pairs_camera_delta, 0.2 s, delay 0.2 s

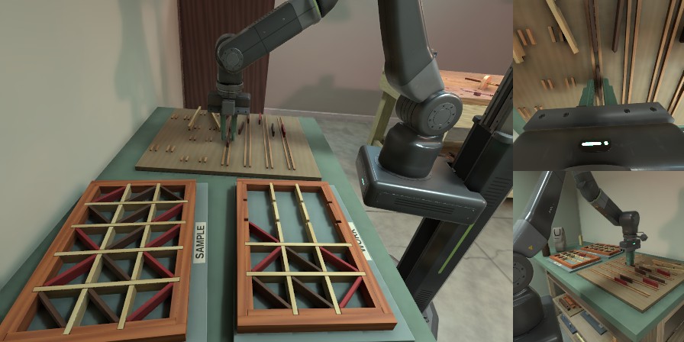R -81 -102 781, -8 84 53, 100 6 6, 16. Camera 368, 8 -84 -53

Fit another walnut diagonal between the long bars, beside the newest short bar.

position x=+0 y=+0 z=+1 rotation rx=+0.0 ry=+0.0 rz=+0.1 grip=-16
